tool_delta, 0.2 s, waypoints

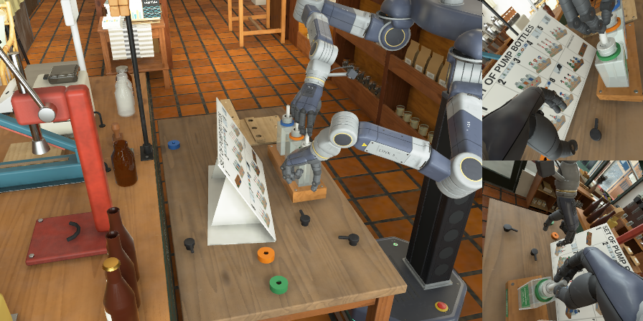R 190 647 1229, -4 100 0, -47 -2 -88, 3, tips 15 36 124, 24 53 125, 6 55 125, -10 43 56, -22 42 51. L 156 716 1054, 0 100 1, 79 0 -62, 57, tips 15 -11 124, 24 -83 126, 7 -83 126, -10 -40 66, -21 -39 60. Base. Camera 861, -1 52 85, 100 2 0

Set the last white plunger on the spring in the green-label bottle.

R500500506500500500497t500508497i499497499m500495497r500500500l500500500 L500500500500500500501t500501500i500500500r500500499l499500500 B500500500
